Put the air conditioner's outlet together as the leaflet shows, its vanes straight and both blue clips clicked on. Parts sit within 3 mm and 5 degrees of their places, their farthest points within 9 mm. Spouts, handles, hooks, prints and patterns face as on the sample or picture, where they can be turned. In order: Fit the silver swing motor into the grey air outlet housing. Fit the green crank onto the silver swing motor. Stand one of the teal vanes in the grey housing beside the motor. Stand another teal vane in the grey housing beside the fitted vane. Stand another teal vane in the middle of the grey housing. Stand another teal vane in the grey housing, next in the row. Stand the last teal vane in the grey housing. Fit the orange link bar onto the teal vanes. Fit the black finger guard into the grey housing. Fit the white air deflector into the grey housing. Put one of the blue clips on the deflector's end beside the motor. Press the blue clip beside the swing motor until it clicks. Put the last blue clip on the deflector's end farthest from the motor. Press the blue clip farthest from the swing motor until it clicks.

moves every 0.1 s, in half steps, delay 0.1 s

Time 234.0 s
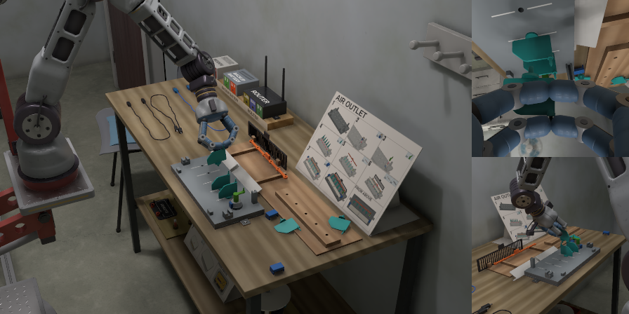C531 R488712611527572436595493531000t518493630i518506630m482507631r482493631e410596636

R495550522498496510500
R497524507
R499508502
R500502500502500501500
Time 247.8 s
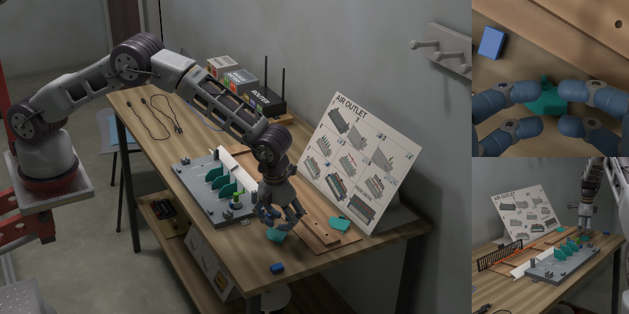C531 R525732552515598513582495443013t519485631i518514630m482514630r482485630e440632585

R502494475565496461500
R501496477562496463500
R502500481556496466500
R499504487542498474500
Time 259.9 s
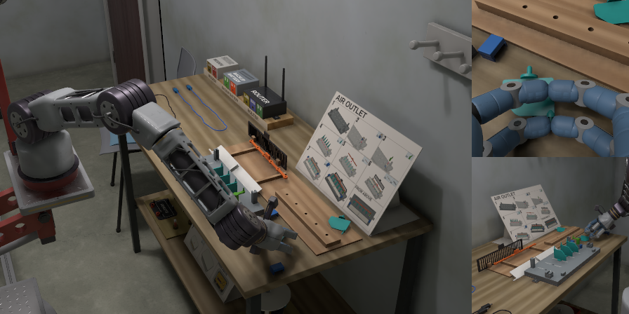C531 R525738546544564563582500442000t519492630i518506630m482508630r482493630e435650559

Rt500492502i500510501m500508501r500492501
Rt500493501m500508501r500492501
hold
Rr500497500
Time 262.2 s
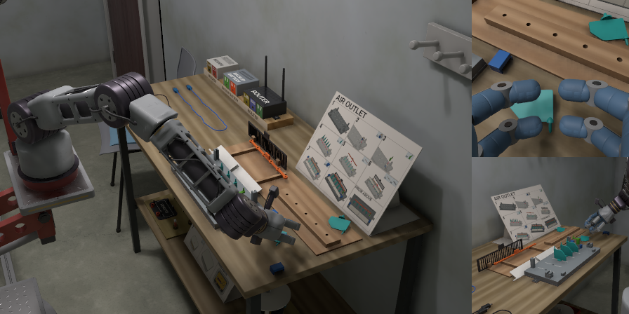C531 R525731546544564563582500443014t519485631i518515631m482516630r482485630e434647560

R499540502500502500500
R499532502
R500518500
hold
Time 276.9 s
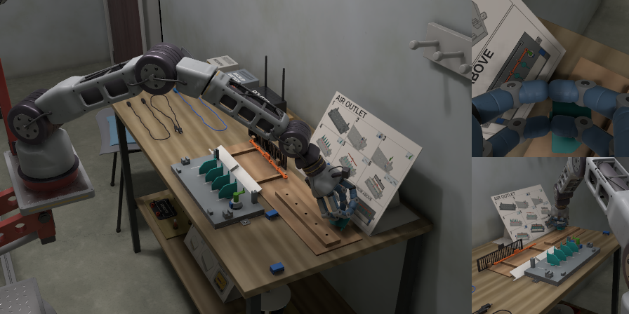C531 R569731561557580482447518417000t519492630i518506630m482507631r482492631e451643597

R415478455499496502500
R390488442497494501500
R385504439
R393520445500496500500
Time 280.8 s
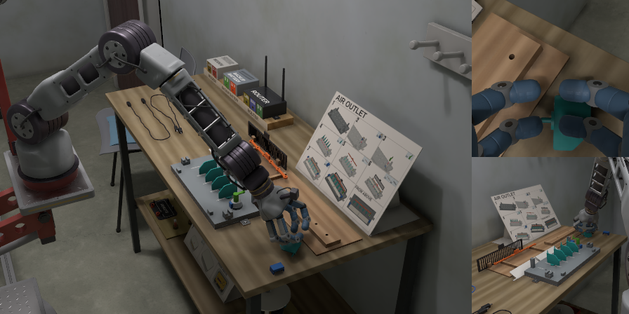C531 R536734542558580485454517413014t519485631i518515631m482515630r482485630e434624585

R499494493499466493500
R498496490498456490500
R497494486497446488500
R496494483496436485500
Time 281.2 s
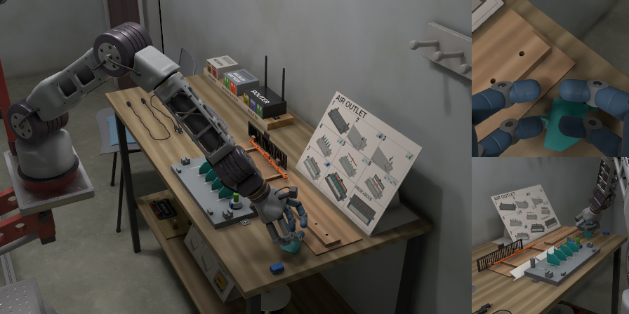C531 R536732542564577497475517405014t519485631i518515631m482515630r482485630e432625581

R495494482496432483500
R495494482496430483500
R496496483496430485500
R497498481494432484500
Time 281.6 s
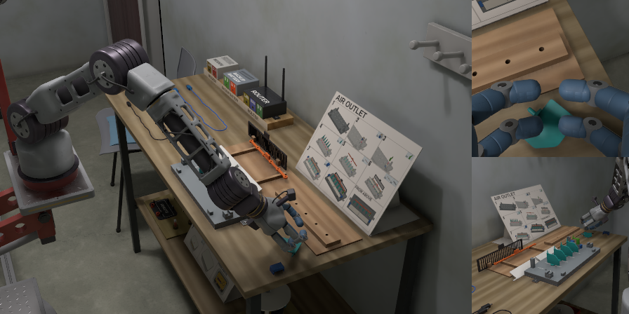C531 R535730539567570525521514403014t519485631i518515631m482515630r482485630e431632570

R497500481496432485500
R498500484496432483500
R499502487497436486500
R500502489497444488500
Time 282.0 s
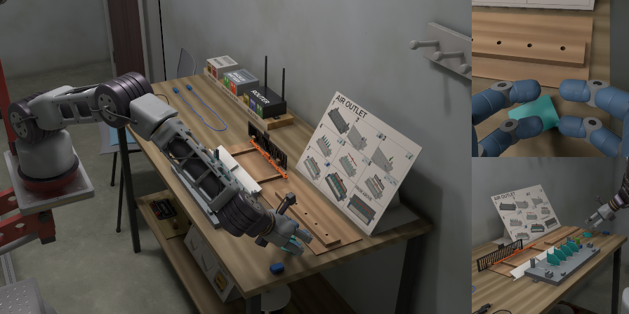C531 R534730536555565552564506424014t519485631i518515631m482515630r482485630e434650559

R500502491497460492500
R500502496500478496500
R501498498502490496500
R500500500
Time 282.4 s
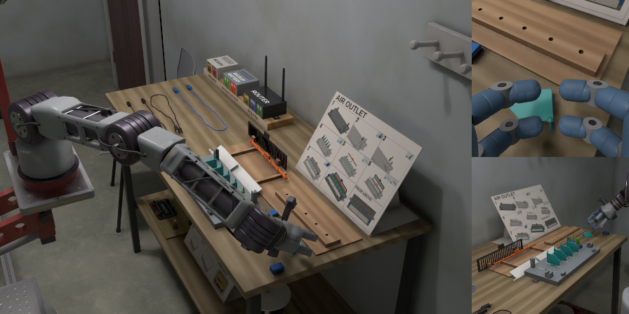C531 R534730535541564565584500446014t519485631i518515631m482515630r482485630e438670555

R500500500
hold
hold
hold
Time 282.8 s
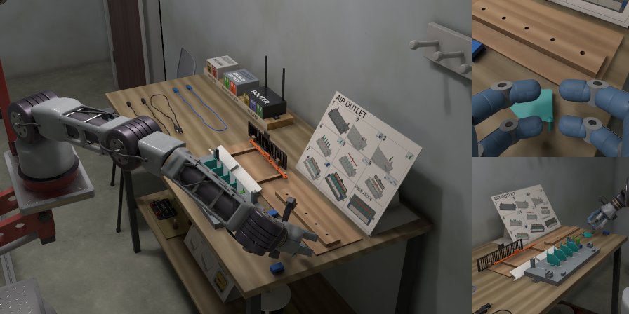C531 R533730535541563566585500447014t519485631i518515631m482515630r482485630e438672555

R499510502
R498522504
R498536504
R501540503
R500532500
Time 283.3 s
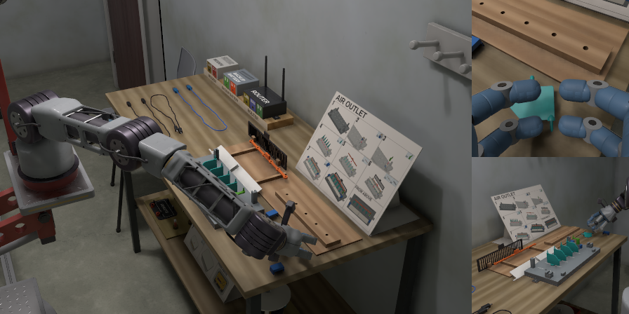C531 R533734535541563566585500447014t519485631i518515631m482515630r482485630e438673555

R500518500
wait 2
R500502500m500501501
R502500501
Rr500500501
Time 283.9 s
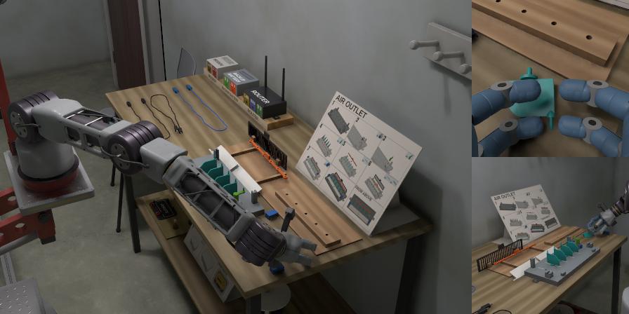C531 R533738536541563566585500447014t519485631i518515631m482514630r482485630e439675554

hold
R500502500
Rt500504500i500497500m500497500r500503500
Rt500505500i500495500m500495500r500505500
hold
Rt500504500i500495500m500495500r500505500
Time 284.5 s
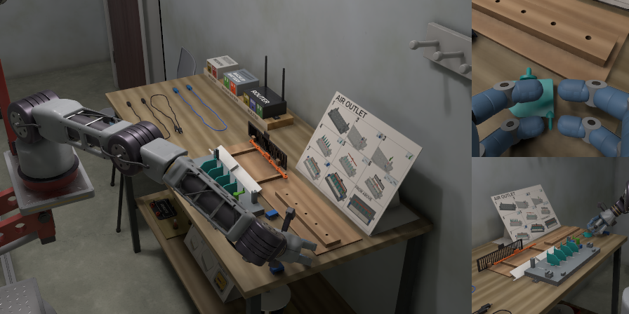C531 R534738536541563566585500447009t519488631i518513631m482513630r482487631e439676554

Rt500503500i500495500m500495500r500505500
Rt500504500i500495500m500495500r500505500
Rt500504500i500495500m500495500r500505500
Rt500500499i500499500m500499500r500501500
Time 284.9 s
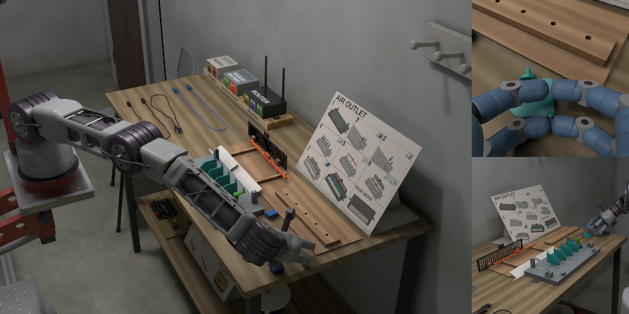C531 R534738536541563566585500447000t519492631i518508631m482508630r482492630e439676554

Rt500501498i500497497m500496497r500504497
Rt500500498i500498497m500497497r500503497
Rt500502498i500496497m500496497r500504497
Rt500500499i500498499m500497498r500503498
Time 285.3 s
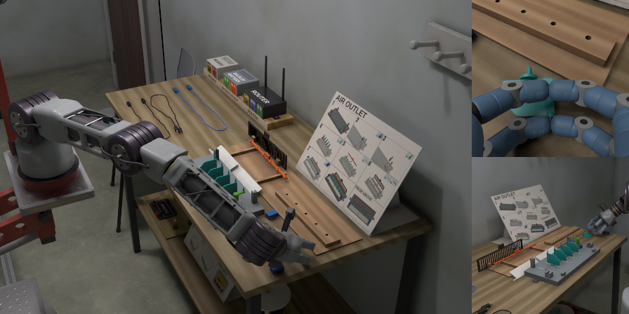C531 R534738536541563566585500447000t519493630i518506629m482507630r482493630e439676554

Rm500497499
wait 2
R499500502
R499496502
R500484500
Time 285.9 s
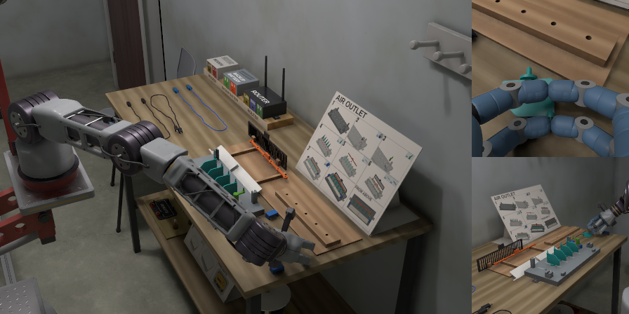C531 R533738536541563566585500447000t519492629i518506629m482507630r482493630e439675554

R501472498
R500470500
R500478500
R500488500
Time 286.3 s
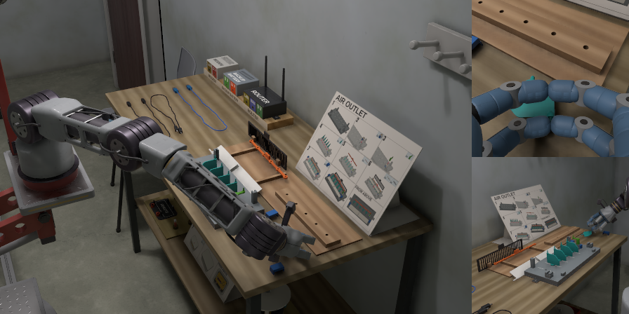C531 R533733536541563566585500447000t519492629i518506629m482507631r482493630e438673555

hold
hold
hold
R500504500
R500510500
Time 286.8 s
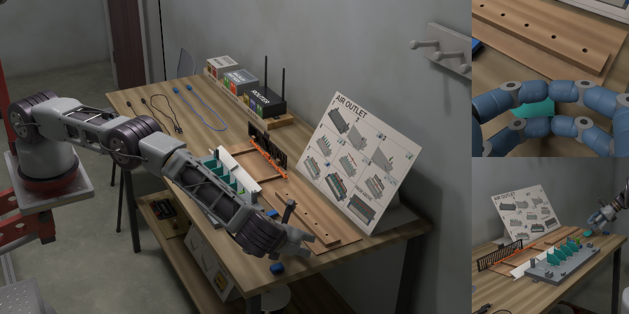C531 R533732536541563566585500447000t519492629i518506629m482507631r482493630e438672555

R500520500
R500526500
R500524500
R500516500
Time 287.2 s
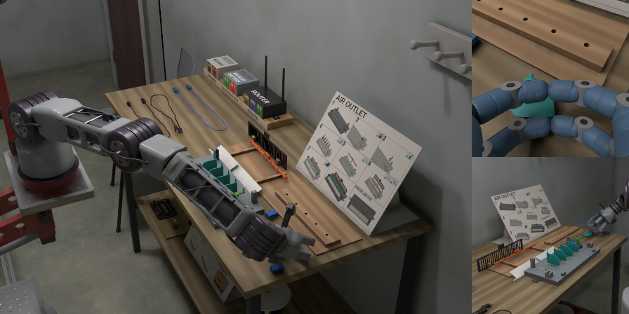C531 R533736536541563566585500447000t519492629i518506629m482507631r482493630e439674555

R500508500
hold
hold
hold
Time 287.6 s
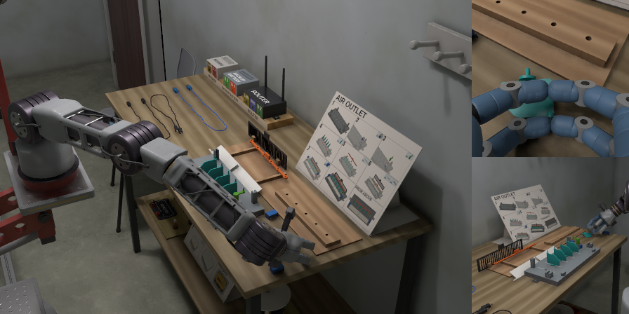C531 R533738536541563566585500447000t519492629i518506629m482507631r482493630e439675554

Ri500500499m500498499r500502499
Rt500497501i500504501m500502500r500498500
Rt500493501i500509501m500507500r500493500
Rt500492501i500509501m500508500r500492500
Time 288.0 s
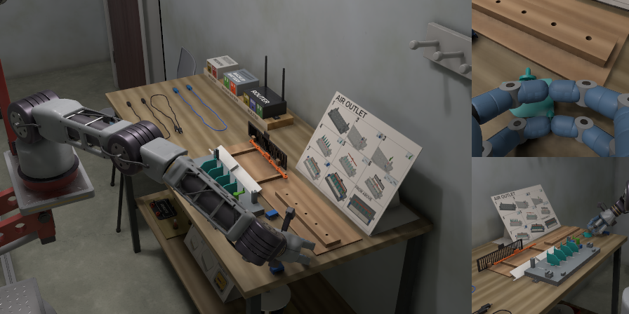C531 R533738536541563566585500447001t519491630i518507630m482508630r482492630e439675554

Rm500507500
hold
Ri500502500
hold
hold
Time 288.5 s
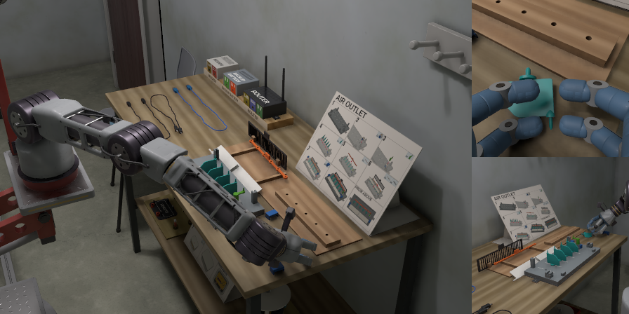C531 R533738536541563566585500447016t519484631i518516630m482516631r482485630e439675554

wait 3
R500488500
R500474500t500501500i500499500m500499500
R500462500
R499464497
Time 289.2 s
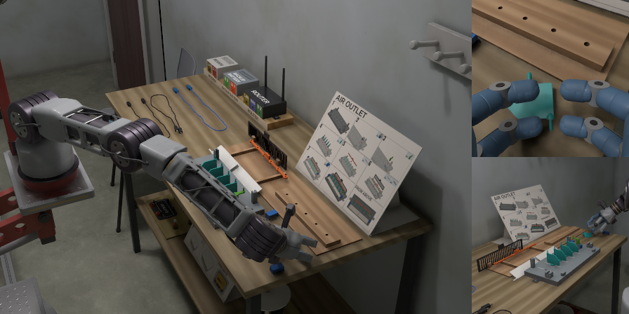C531 R533735536541563566585500447016t519484631i518516630m482516631r482485630e439674555

R499474497
hold
hold
hold
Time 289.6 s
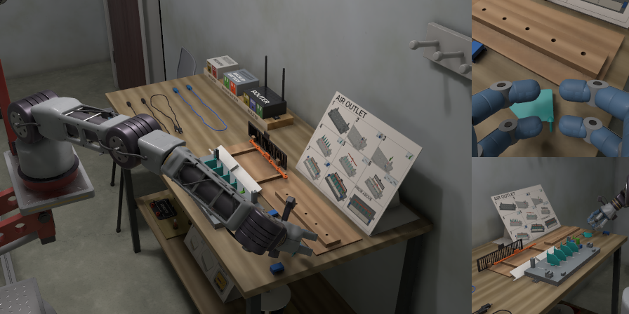C531 R533730535541563566585500447015t519485631i518515630m482515630r482485630e438671555

R501510503500498500500
R501522503500496500500
R501536503500494500500
R499540502
R499534502
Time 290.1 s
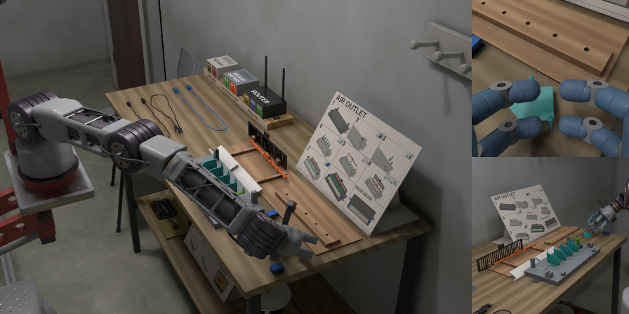C531 R533734536539563567586500449015t519485631i518515630m482515630r482485630e439676554

R500518500
hold
hold
Rr500501501
